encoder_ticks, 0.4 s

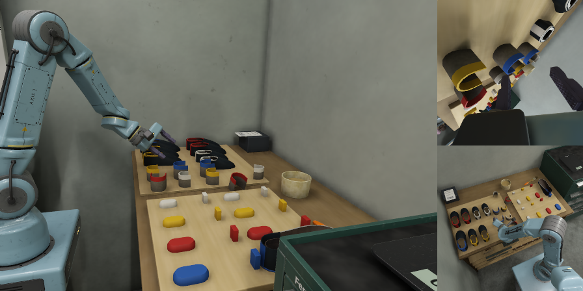R joints -21 12 18 135 -110 45 -10, 467 172 93, 76 -14 -64, 58 58 57, 61. Torso joints 343. Camera 357 -820 416, 29 92 -28, 96 -29 3
1811,2184,2256,3586,798,2559,1930,61,343

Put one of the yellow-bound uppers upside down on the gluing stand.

1689,2229,2278,3559,788,2625,1534,61,343
